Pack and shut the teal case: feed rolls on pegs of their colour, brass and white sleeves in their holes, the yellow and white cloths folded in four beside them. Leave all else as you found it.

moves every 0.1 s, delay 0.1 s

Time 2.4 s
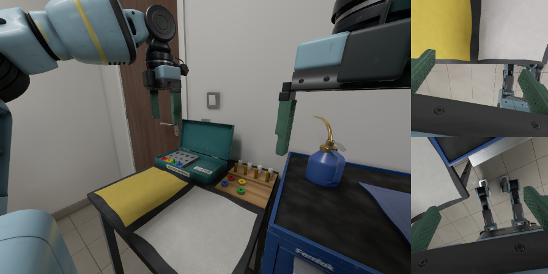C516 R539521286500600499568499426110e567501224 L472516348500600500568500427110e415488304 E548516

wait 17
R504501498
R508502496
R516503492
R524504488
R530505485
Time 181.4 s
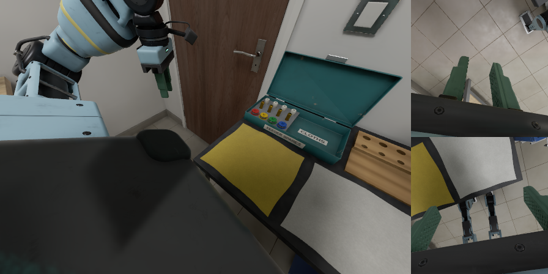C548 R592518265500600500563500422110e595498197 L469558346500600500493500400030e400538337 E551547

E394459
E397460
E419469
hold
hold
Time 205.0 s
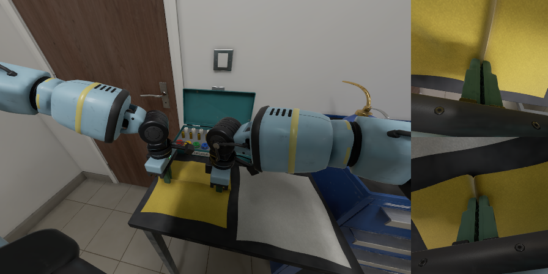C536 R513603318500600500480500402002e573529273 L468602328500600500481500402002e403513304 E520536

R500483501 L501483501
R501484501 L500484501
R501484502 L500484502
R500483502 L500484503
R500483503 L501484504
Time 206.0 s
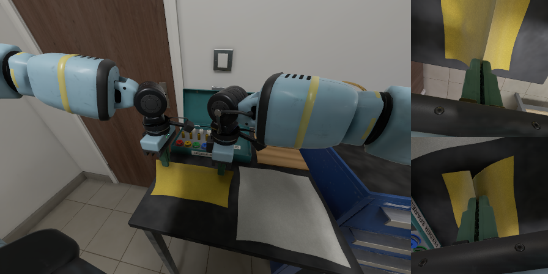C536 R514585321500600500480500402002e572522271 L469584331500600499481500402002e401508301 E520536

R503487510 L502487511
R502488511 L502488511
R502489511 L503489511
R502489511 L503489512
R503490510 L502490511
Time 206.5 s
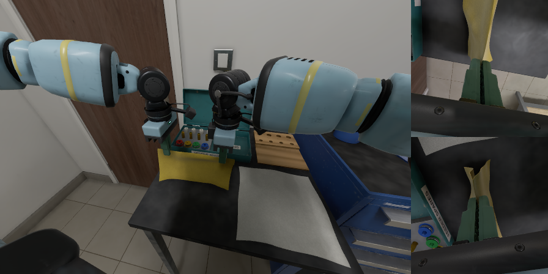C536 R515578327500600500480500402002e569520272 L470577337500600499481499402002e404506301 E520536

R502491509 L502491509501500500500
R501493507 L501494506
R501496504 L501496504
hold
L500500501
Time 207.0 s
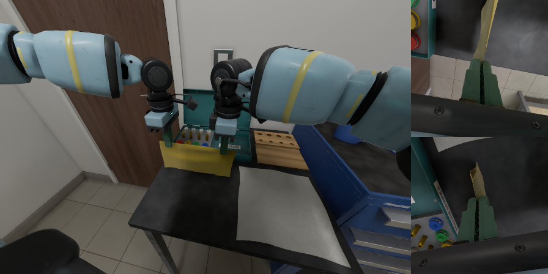C536 R516574331500600500480500402002e566520272 L471573341500600500481500402002e406505301 E520536

hold
hold
hold
hold
hold
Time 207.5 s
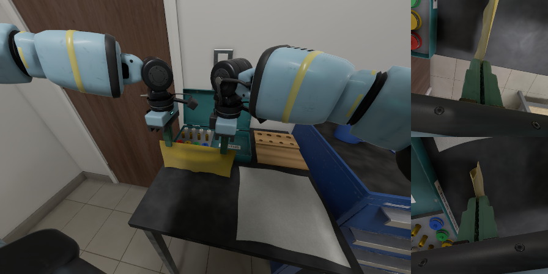C536 R516574331500600500480500402002e566520272 L471573341500600500481500402002e406505301 E520536

hold
hold
hold
hold
hold
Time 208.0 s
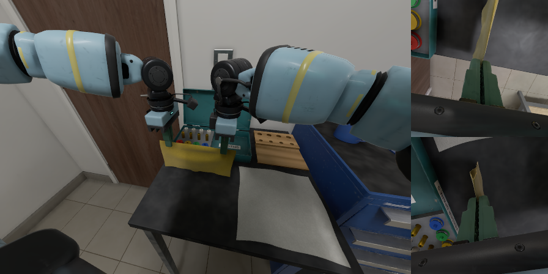C536 R516574331500600500480500402002e566520272 L471573341500600500481500402002e406505301 E520536

hold
R499501499 L500501499
R499502497 L500502497
R499504494 L499504494
R499506492 L498506492
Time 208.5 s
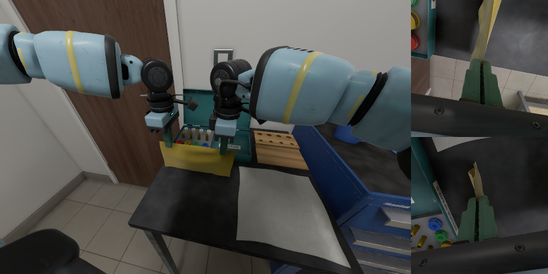C536 R515575330500600500480500402002e567520272 L471574340500600500481500402002e405505301 E520536

R498508490 L498508490
R497509489 L498509488
R497509488499499500500 L498509488
R498509488 L497509488
R497510488 L497509488
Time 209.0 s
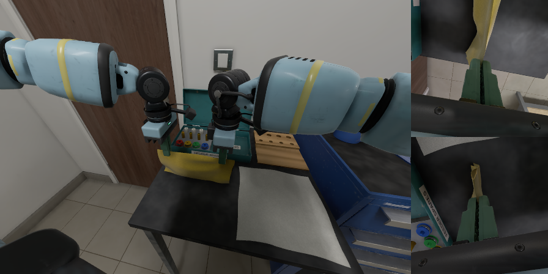C536 R514579324500600500481500402002e570520271 L470578335500600500481500402002e403506300 E520536

R497510488e505497498 L498510488
R498510488 L498510488
R498509489 L497510488
R498510489 L497509489
R497510489 L498509489499500500500
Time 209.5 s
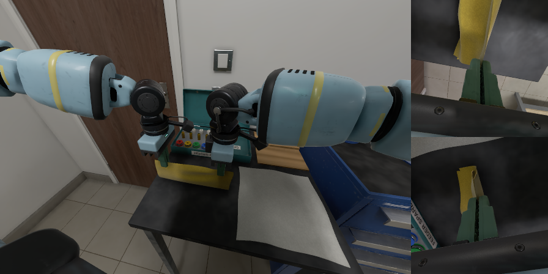C536 R513585318500600500481500402002e573520271 L468584328500600500481500402002e400507299 E520536

R498510488 L498510488
R498510489 L497510488
R498510489 L497510489
R498511489 L498510489
R498511489 L498511489
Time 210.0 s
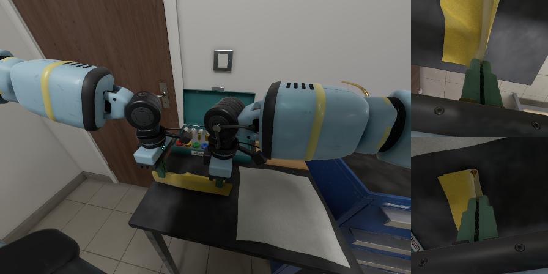C536 R512590312500600500481500402002e575521271 L467589322500600500481500402002e398508299 E520536

R498511490 L498511490
R498511490 L498511490
R497511490 L498511489
R498511489 L497511489
R498510490 L497511489
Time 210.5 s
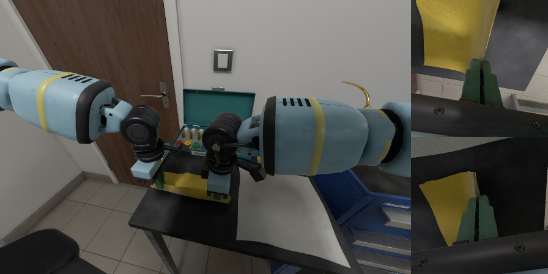C536 R511596306500600500481500402002e576523271 L466595316500600500480500402002e397509299 E520536

R498510490 L498511490e498506502
R498511489 L498510490
R498510490 L498509490
R498508492 L498508491
R499506494 L499506494
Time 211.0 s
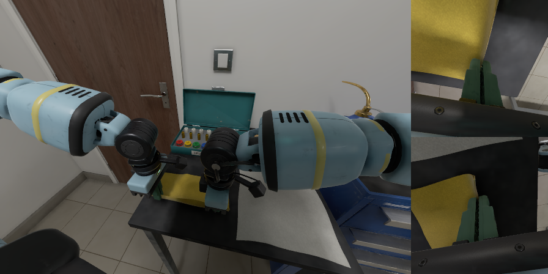C536 R509601301500600500481500402002e577524271 L465601310500600500481500402002e396512300 E520536

R499504496 L499503497
hold
L500501499
hold
hold
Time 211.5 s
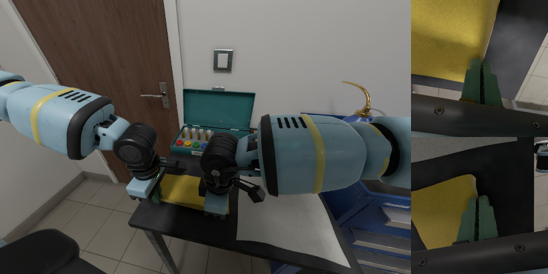C536 R509602299500600500481500402002e577524271 L465602309500600500481500402002e396512300 E520536

hold
hold
hold
L500499500
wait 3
R500500500500500500522 L500500500500500500522
hold
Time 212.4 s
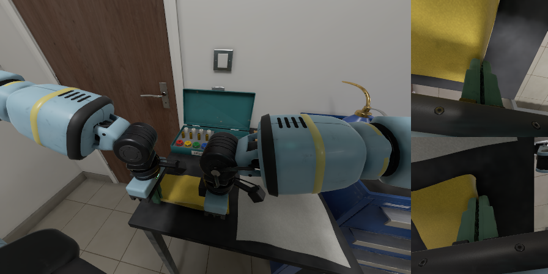C536 R509602300500600500481500402002e577524271 L465601309500600500481500402009e396512300 E520536

hold
hold
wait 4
R500500498 L499500498
R499500495 L499500495
R498499491 L498499491
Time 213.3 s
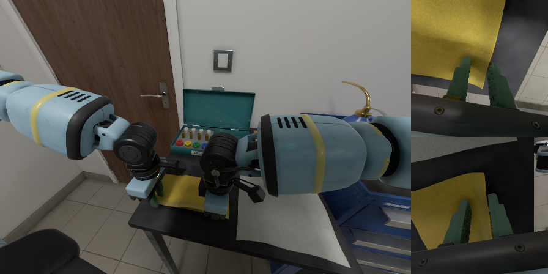C536 R509602299500600500481500402024e577524271 L464601309500600500480500402024e396512300 E520536

R498497487e500491497 L497497488
R498491487e501489496 L497492487
R498486489 L498487489
R499482494 L499483494
R500481499 L500482498
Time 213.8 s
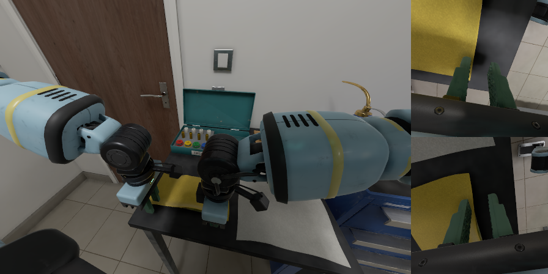C536 R508599293500600500481500402024e577520270 L463598303500600500480500402024e394510297 E520536

R500484501 L500481501
R500488500 L501481503
R504484501 L502482507
R510479502 L503484511
R521481503 L504486513
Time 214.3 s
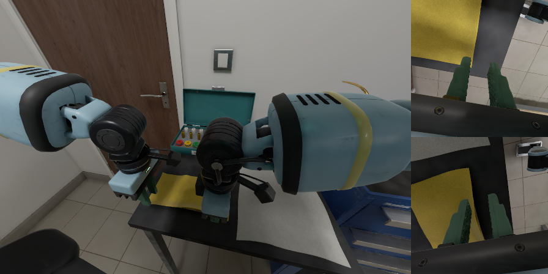C536 R509589293500600500481500402024e580515267 L464587305501600500480500402024e392506293 E520536

R531486504 L504486513
R536491504e529495485 L504487512
R537494504 L504489510
R537495504 L502493507
R538496504 L501496505
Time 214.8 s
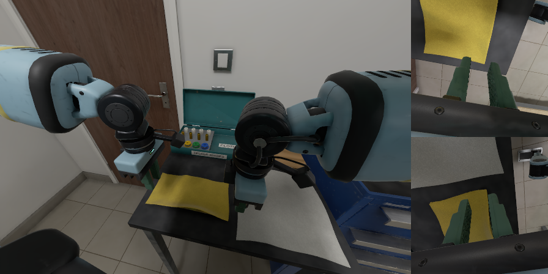C536 R526582296500600500481500402024e595514259 L466580311500600499480500402024e394505293 E520536

R538496504
R538496504 L500499501
R537496504
R537495504e521499481 L500500500
R538495504e520500481
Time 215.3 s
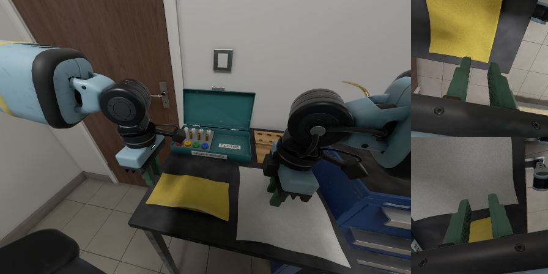C536 R545580297500600500481500402024e606516252 L466579312500600499481500402024e394504293 E520536

R538495504
R537496504
R537496504
R534496503
R529496502
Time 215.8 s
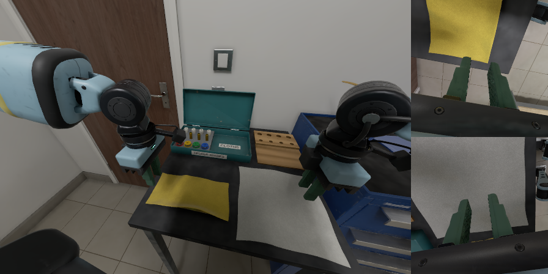C536 R565578300500600500481499402024e616518243 L466579312500600500481500402024e394504293 E520536

R520497502
R512499502
R505500501
hold
hold
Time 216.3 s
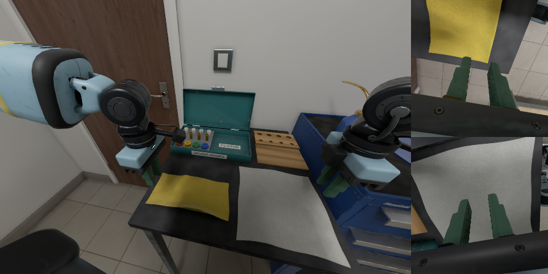C536 R575577300500600499481499402024e620519239 L466579312500600500481500402024e394504293 E520536

hold
L499499501501499500500
L497499502501498500500
L494498503501496500500
L491498505501494500500
L489497507501492500500
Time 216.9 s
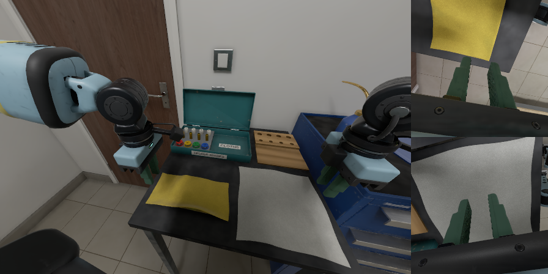C536 R575577300500600499481499402024e620519239 L463579313501600501486501401024e391505292 E520536

L487496508501490500500e489500491
Re499496499 L485495508501489499500e487500489
L483495508502488499500e485502488
R500499500 L480495509502486498500e483503485
L479496509501485498500e482505485
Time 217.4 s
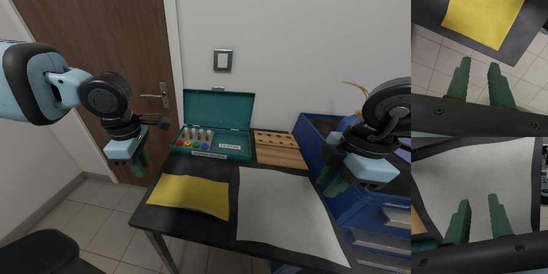C536 R575577300500600499481499402024e620519238 L455576318502600504508504400024e384506286 E520536

R500499500501501500500 L479495508501484497500e482507485
R500500500 L477496508501482497500e481509484
R500500500500500500500 L477498507500482496500e481512484
L477499506499482496500e481514484
L478500505499481495500e481516484
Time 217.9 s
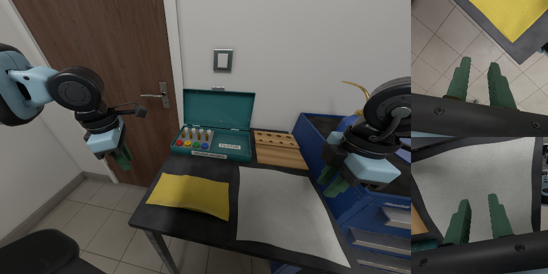C536 R575577300500600500480500402024e620518238 L442574321508600506540502408024e373512277 E520536

R500500500 L480502503499481494500e482519485
L482505502498481494500e483522487
L485507502496481493500e484525489
L488508501495482492500e486528491
L492510500495483492500
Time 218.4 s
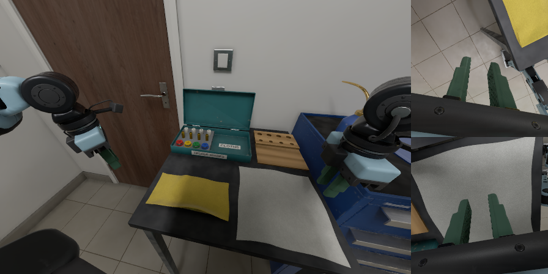C536 R575577300500600500480500402024e620519238 L434577323518598505566492426024e366522271 E520536

L496511500494483493500
L501512500494485493500e494530500
L506513500493486492500e496534503
L511513499492488492500e499534507
L515513499492489493500
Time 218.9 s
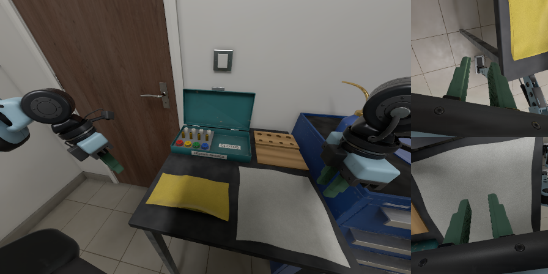C536 R575577301500600500480500402024e620519238 L434584323531595500582473450024e361539270 E520536

L520512499492491494500e505531514
L524510499492493495500e509530518
L527508499492494496500e513527521
L529507498492495497500e515523522
L531505498493496498500e518518524
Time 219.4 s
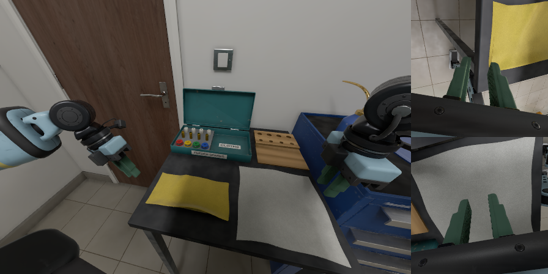C536 R575576300500600500480500402024e620518238 L448589322541591490585458468024e366557280 E520536

L532504497494497500500e521514526
L532502496494498501500e522510526
L532500496495499502500e524505527
L531499496496500503500e525500527
L529498495497500505500e525497526
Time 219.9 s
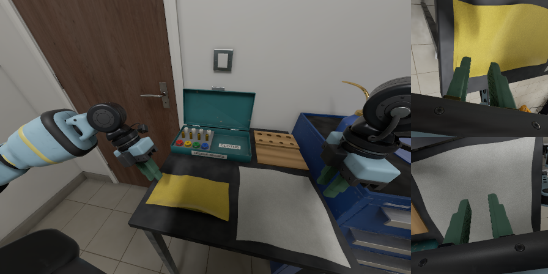C536 R575577300500600500480500402024e620518238 L464590320540590483587457475024e376562292 E520536

L528497494499500506500e525495524
L526496495500500506500e524490522
L523496495501500507500e523488520
L520497496501499508500e524487519
L518496496502499508500e524484517
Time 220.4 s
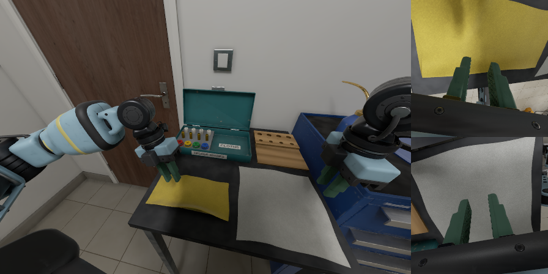C536 R575577300500600500480500402024e620518238 L478589317528594482592468476024e389558304 E520536

L515496497503499508500e521483514
L513496497504499508500e520482512
L511497498504499508500e521482511
L509496499504498507500e519483509
L507496500504498507500e516484507
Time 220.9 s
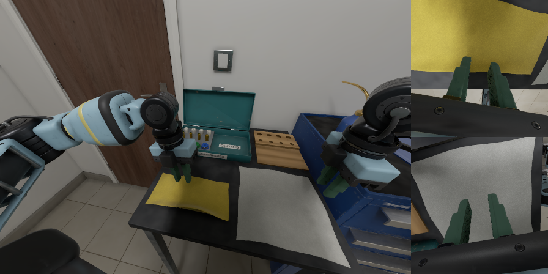C536 R575577300500600500480500402024e620518238 L485587316514598489596484477024e402549312 E520535

L506496500504498506500e513483505
L505497500505499505500e514485504
L504498500504499505500e510486503
L503498501503499504500e508487502
L502498501503498503500
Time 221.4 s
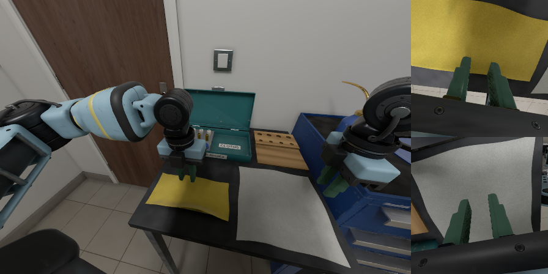C536 R575577300500600500480500402024e620518238 L488585316503600497598496479024e409541315 E520536

L501498501503499503500
hold
hold
hold
L500502500500499500536
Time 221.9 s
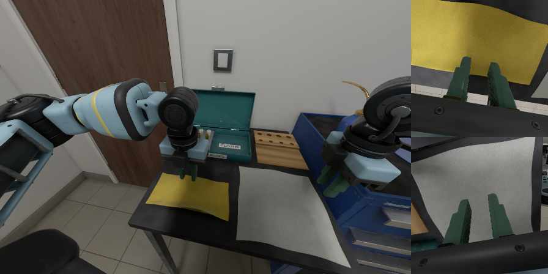C536 R575577300500600500480500402024e620518238 L489584317500600500598500480024e412538316 E520536

L500506500
L500512500
L500518501
L500523501e498507500
L500524501
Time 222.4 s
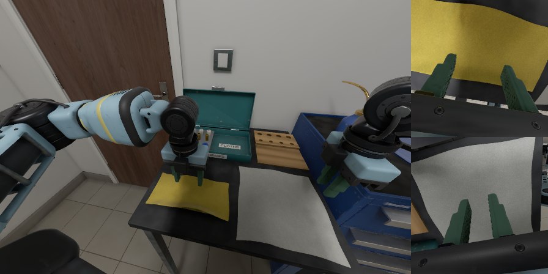C536 R575577301500600500480500402024e620519238 L489592317500600500598500481060e411542316 E520536

L500523501
L499521500
L500513501
L500508500
L500504500
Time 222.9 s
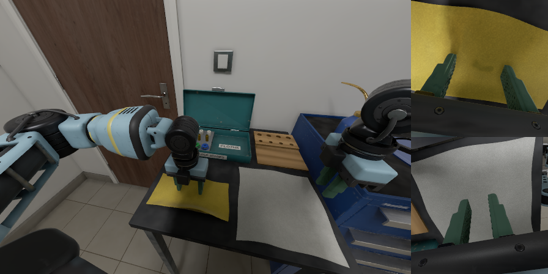C536 R575578301500600500480500402024e620519239 L489602318500600500598500481060e411546316 E520536

hold
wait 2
L500500500
L500502500
L500503500
L500504500
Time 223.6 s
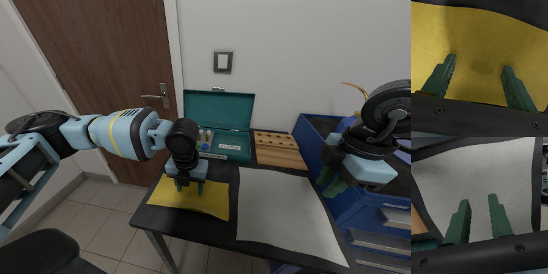C536 R575578301500600500480500402024e620519239 L489603317500600500598500481060e411547316 E520536

L500504500
L500504500
L500504500
L500504500
L500504500
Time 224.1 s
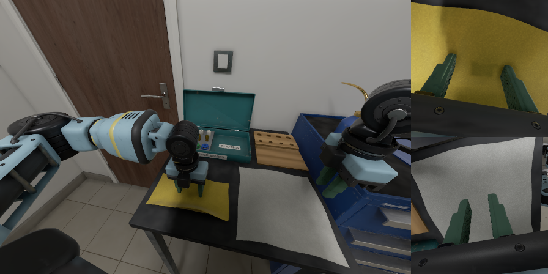C536 R575578301500600500480500402024e620519239 L489605318500600500598500481060e411548316 E520536

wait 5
L500503500
hold
hold
L500503500500500500497
L500504500500500500496
hold
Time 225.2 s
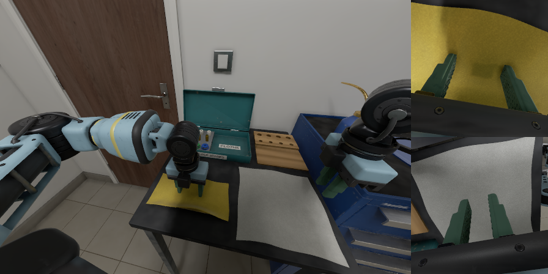C536 R575578301500600500480500402024e620519239 L489605318499600500598501481057e412548316 E520536

L500503500500500500497
hold
L500504500499500500497
hold
L500504500500500500497
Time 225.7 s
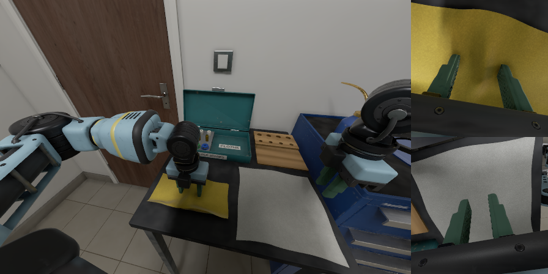C536 R575578301500600500480500402024e620519239 L489605318499600500598501481051e412548316 E520536

L500503500
L500503500500500500497
L500504500
L499504500500500500497
hold
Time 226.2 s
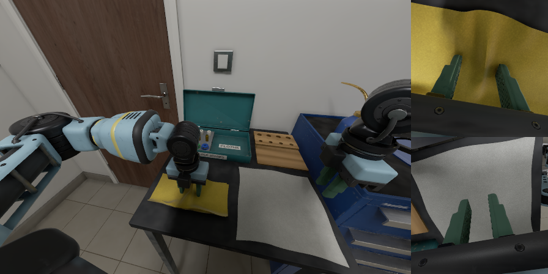C536 R575578301500600500480500402024e620519239 L489605318499600501598501481046e412548316 E520536

L500503500499500500497
hold
L500504500500500500497
hold
L500504500500500500497
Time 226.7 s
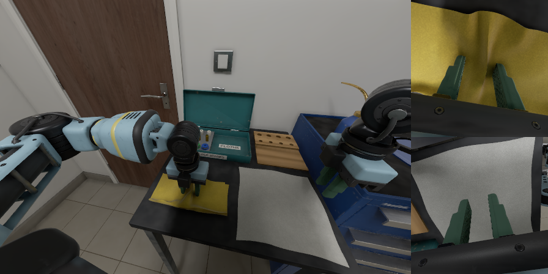C536 R575578301500600500480500402024e620519239 L489605318499600500598501481038e412548316 E520536

hold
L499503500500500500497
hold
L500503500500500500497
hold
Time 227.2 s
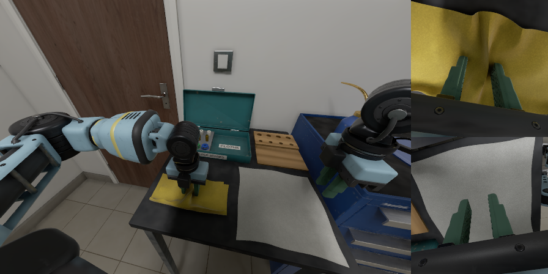C536 R575578301500600500480500402024e620519239 L489605318499600501598501481030e411548316 E520536

L500503500499500500497
hold
L500503500500500500497
hold
L500503500500500500497
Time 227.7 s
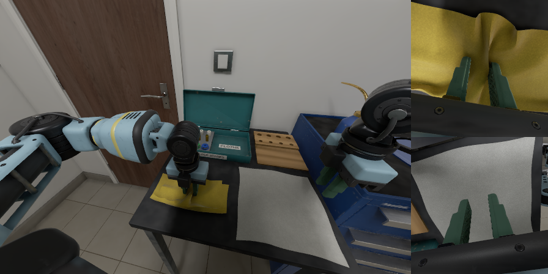C536 R575578301500600500480500402024e620519239 L489605318499600500598501481025e412548316 E520536

hold
L499503500500500500497
hold
L500503500500500500497
hold
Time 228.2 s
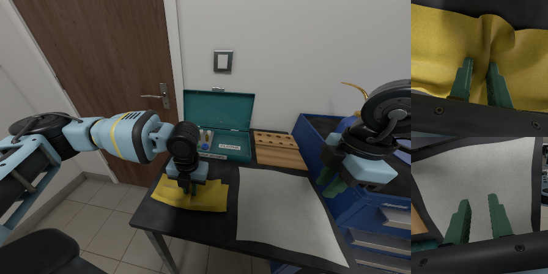C536 R575578301500600500480500402024e620519239 L489605318500600501598501481017e411548316 E520536

L500503500499500500497
hold
L500503500500500500497
hold
hold
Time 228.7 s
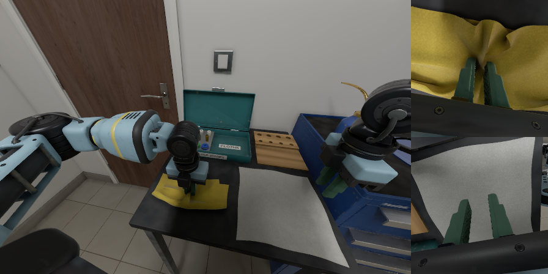C536 R575578301500600500480500402024e620519239 L489605318500600500598501481013e411548316 E520536

hold
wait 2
L500503500500500500540
L500503500500500500540
L500503500500500500540
L499503500499500500535
